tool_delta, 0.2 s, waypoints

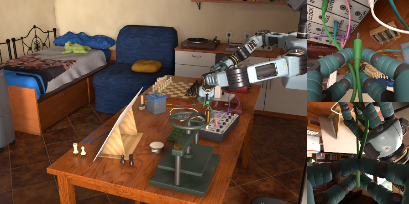R 329 554 1844, -79 50 -35, 40 0 -92, 0, tips 19 -5 109, 19 7 109, -19 7 129, -19 -7 129. L 287 692 1839, 0 76 65, -100 -3 3, 5, tips 18 10 130, 19 -11 130, -19 -6 132, -19 4 132. Base. Camera 1650, 0 36 93, 100 0 0

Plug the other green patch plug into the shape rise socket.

R522510513500500500500t500513489i500480479m500496499r500504499 L521494513511496507495t500486493i500523488m500526484r500473483 B500500500
